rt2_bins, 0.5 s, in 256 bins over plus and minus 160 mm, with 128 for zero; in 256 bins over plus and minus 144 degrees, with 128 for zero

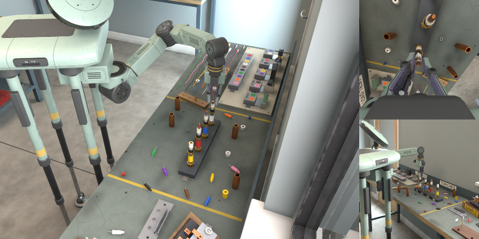R 660 -110 1024, 0 0 -100, -98 19 0, 18. Base. Camera 444 -1230 1854, 5 76 -64, 100 -6 0

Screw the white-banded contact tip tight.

0 128 127 128 128 128 143 240 128 128 128
